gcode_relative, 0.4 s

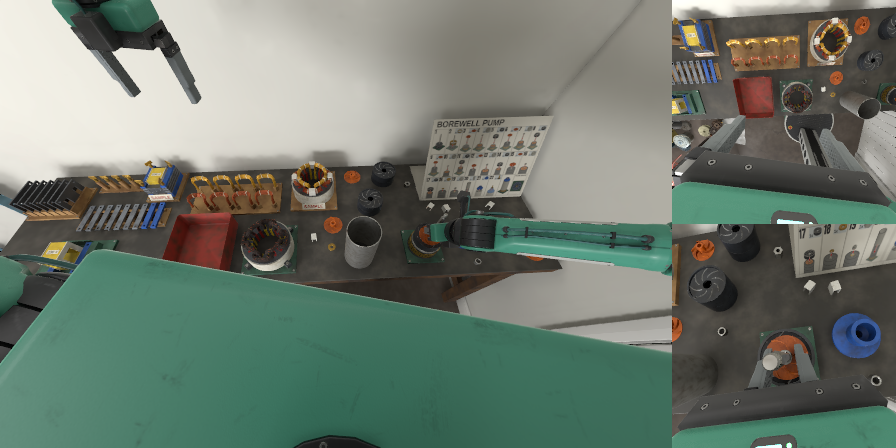R 512 -233 122, 49 13 -86, 27 -96 0, 30. L 460 385 526, 0 0 -100, 0 -100 0, 110. Base. Camera 120 12 748, 49 9 -86, 18 -98 0

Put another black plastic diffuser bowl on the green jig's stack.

T1 G91 G1 X-0.1 Y0.1 Z11.1 A-0.1 B0.1 C0.0 S70.7
